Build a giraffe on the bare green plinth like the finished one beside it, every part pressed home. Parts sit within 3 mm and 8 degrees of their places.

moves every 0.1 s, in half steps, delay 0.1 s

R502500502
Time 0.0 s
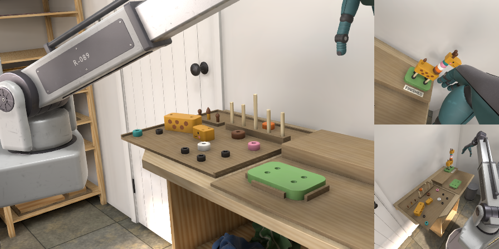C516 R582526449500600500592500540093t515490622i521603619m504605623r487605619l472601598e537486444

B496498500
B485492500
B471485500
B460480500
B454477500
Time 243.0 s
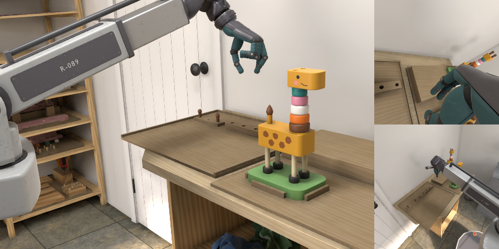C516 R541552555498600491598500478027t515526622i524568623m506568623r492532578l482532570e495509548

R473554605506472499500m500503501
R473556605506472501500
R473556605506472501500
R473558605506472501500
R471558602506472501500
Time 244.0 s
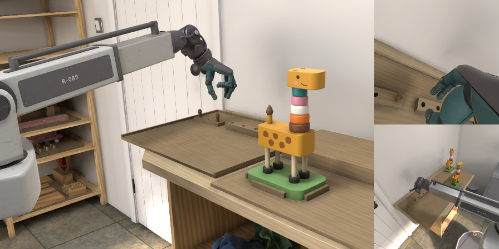C516 R525582612500600498595500530027t515526622i524568623m506569623r492532578l482532570e483534582

R489536545504488501500
R495526525504492501500
R499514514502496500500
R501506506
hold
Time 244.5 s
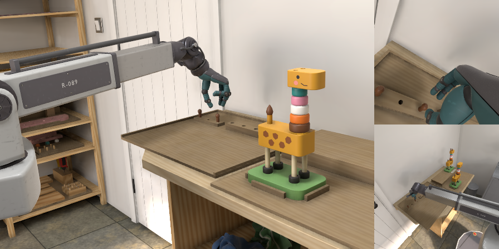C516 R522590623500600500592500540027t515526622i524568623m506569623r492532578l482532570e483541589

hold
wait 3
R501498496
hold
hold
R502500498
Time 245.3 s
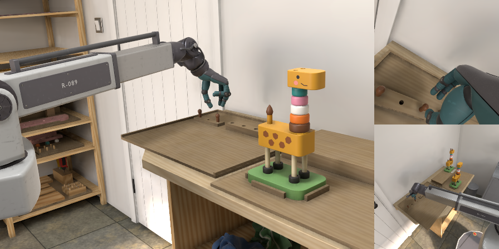C516 R522591623500600500592500540027t515526622i524568623m506569623r492532578l482532570e483541589

hold
R502502498
R502510498
R502520498
R502526498500498500500
R500530498
R500526498
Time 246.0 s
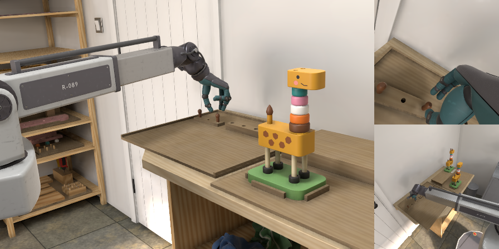C516 R522595623500600500591500540027t515526622i524568623m506569623r492532578l482532570e483545589

R502522498
R502516498
R502510498
R500504500
hold
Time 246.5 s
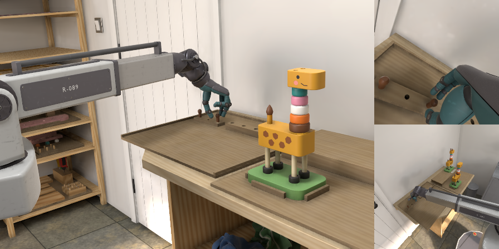C516 R522600623500600500591500540027t515526622i524568623m506569623r492532578l482532570e483549588

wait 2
Rt500503500i500495500m500496500
Rt500505500i500494500m500495500
R502500498i500493499m500495500
Rt500504500i500494499m500495500
Rt500503500m500495500
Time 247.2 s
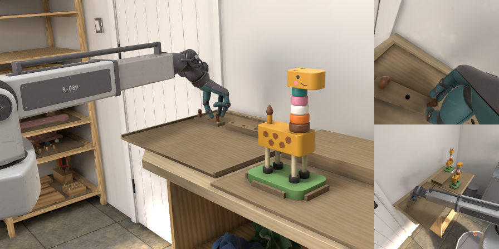C516 R522600623500600500591500540018t515530622i524563623m506564623r492532578l482532570e483550589

Rt500503500m500495500
Rt500504501i500498500m500496500
Rt499504500
Rt500503499i500498500m500498499
Rt500507496i499497499m500495497r500499496l501500497
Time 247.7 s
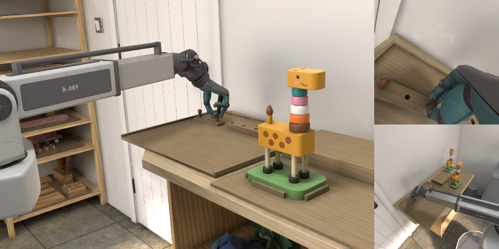C516 R522600623500600500591500540010t516534623i524558622m506559624r492532578l482532570e483550589

Rt501512495i499494499m500492496l502499496
Rr500499496
Rt500509497i499496499r500499496l502499496
Rt500508497i499497499r500499496l501499496
Rr500499496
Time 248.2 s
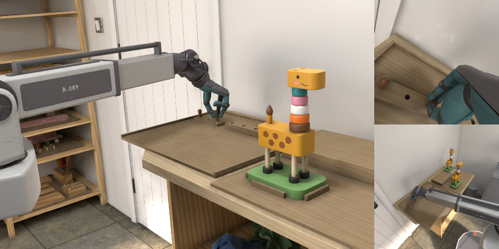C516 R522600623500600500591500540007t516535621i524555621m507559623r492531574l483531566e483550589

Rr500499496l501500496
Rm499494498r500499496l501500496
R502492498
R502482498r500499496l500500497
R502468492
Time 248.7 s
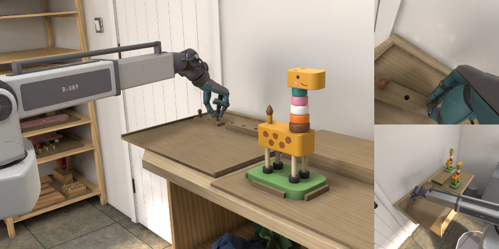C516 R522599623500600500591500540007t516535621i523555621m506558623r492529568l484530559e483549589

R504452482r500500496
R510440461500502500500
R519434435500504500500
R524434409500506500500r500500497l501501500
R527432395500506500500
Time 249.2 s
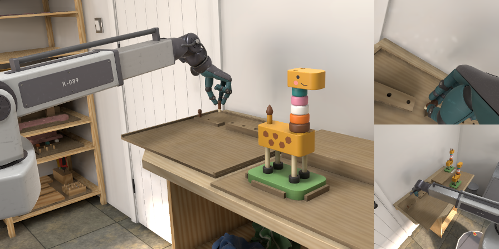C516 R525585613500600500592500539007t516535621i523555621m506558623r492529565l483530557e484538581

R526432391500506500500t500511496m500493497
R528434389500506500500t500512496i499496499m500492496
R529438387500506502500t500513495
R529438386498506502500
R529438386498506500500
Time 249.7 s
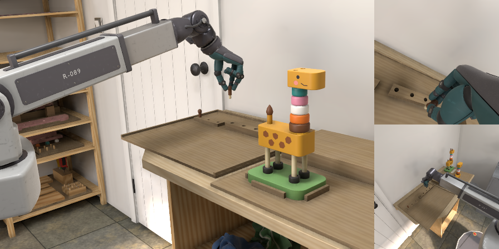C516 R531569586500600501594500534006t516535621i523555621m506558623r492529564l483531556e488523557

R531440386498506500500
R532442384500506500500
R530444384500506500500
R530446382498508500500
R532446384498508500500
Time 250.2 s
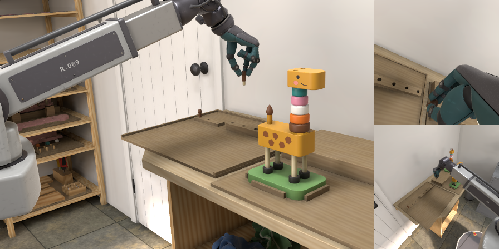C516 R539551552500600501596500528006t516536621i523555621m506558623r492529564l483531556e492510531

R532448382498506502500
R530450382498506502500t499512496
R530452382500506500500
R530454380500508500500
R532454380498508500500
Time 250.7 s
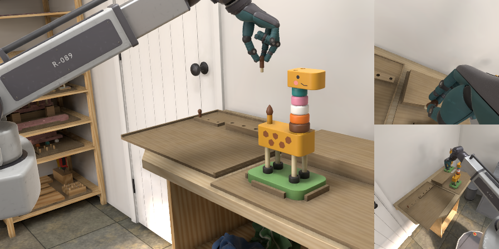C516 R547537520500600501597500523006t515536621i523555621m506558623r492529564l483531556e498498506

R532456380498506500500
R530462384498506500500
R528470393498506500500
R524482411498506500500
R518498430
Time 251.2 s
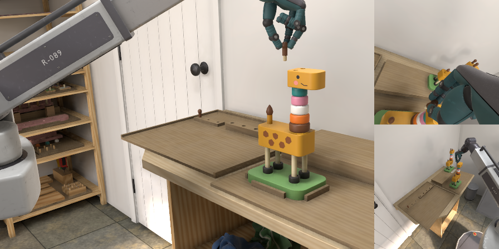C516 R554527490500600501599500517006t515536621i523555621m506558623r492529564l483531556e505489482

R514508452500502500500
R509510473500502500500
R505508487t499510496i500497499
Rt499508497i500499499m500493497
hold
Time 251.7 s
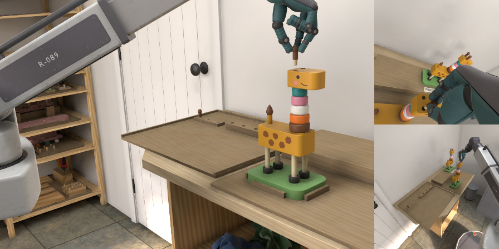C516 R556528480500600501599500515006t515535621i523555621m506558623r492529564l483531556e507489472

hold
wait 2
R502502502
hold
R502500502
hold
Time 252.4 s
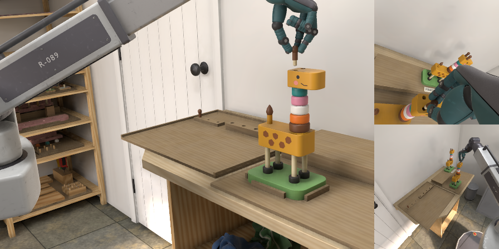C516 R556529480500600500599500515007t515535621i523555621m507558623r492529564l483531556e507490472

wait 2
R502502498
R505506497
R505508497
R502508498
R502510500
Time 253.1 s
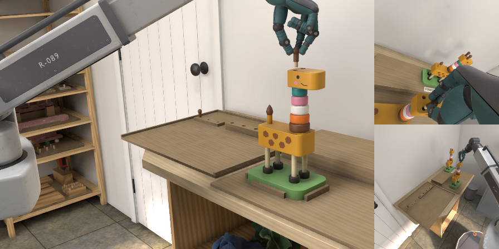C516 R557530480500600500599500515007t515535621i523555621m507558623r492529564l483531556e508490472

R502510500
R502510500
R502510500
R502510502
R502510502
